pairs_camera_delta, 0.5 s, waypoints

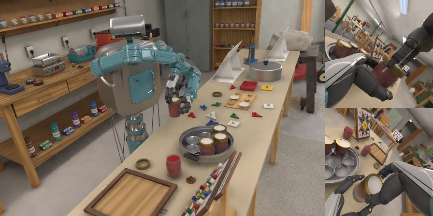R 61 -49 1438, 8 90 43, -49 41 -77, 65, tips 20 6 125, 23 87 125, 6 85 126. L 72 2 1466, -83 38 -40, -53 -34 78, 82, tips 15 1 124, 24 -96 126, 7 -96 125. Base. Camera 818, -8 -89 -44

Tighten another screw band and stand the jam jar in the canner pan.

R: position x=+0 y=-2 z=+0 rotation rx=-0.1 ry=-0.6 rz=-0.2 grip=-14 thumb thumb_x=-2 thumb_y=+36 thumb_z=-6 index index_x=-2 index_y=-19 index_z=-2 middle middle_x=+1 middle_y=-16 middle_z=-3 | L: position x=+33 y=-16 z=+17 grip=-4 thumb thumb_x=+0 thumb_y=-1 thumb_z=+0 index index_x=+0 index_y=+2 index_z=+0 middle middle_x=+0 middle_y=+2 middle_z=+0 | base forward=+0 left=+0 turn_left=+0.0
